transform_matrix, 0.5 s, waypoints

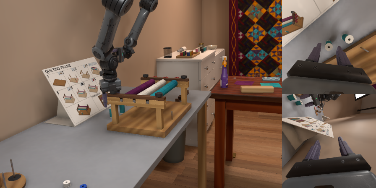R 309 -385 1045, 51 86 0, 0 1 100, 60. L 323 46 873, 3 -13 -99, -97 -24 0, 51. Base. Camera 293 1357 1262, -9 -96 -26, -99 11 -6
right matrix: -0.858 -0.002 0.514 0.309 0.514 0.006 0.858 -0.385 -0.005 1.000 -0.004 1.045; gripper: 0.060
left matrix: 0.235 -0.971 0.033 0.323 -0.962 -0.237 -0.135 0.046 0.139 0.000 -0.990 0.873; gripper: 0.051
base: 0.000 0.000 0.000

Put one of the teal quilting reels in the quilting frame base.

right matrix: -0.857 0.002 0.516 0.309 0.516 0.007 0.857 -0.385 -0.001 1.000 -0.007 1.045
left matrix: 0.235 -0.971 0.033 0.322 -0.962 -0.237 -0.135 0.046 0.139 0.000 -0.990 0.839
